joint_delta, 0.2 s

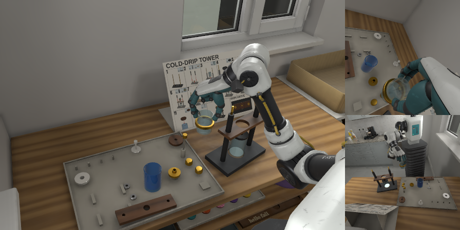R joints 30 29 126 47 -110 3, 467 -269 292, 0 -1 -100, 91 42 0, 42, tips 15 19 124, 24 75 125, 6 76 125, -10 43 55, -22 42 51. Torso joints 372. Base. Camera 26 316 825, 57 -57 -60, -69 -72 4

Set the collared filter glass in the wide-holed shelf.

R518622481564544596485t501510499i500494500m500495499r500499500l500500500
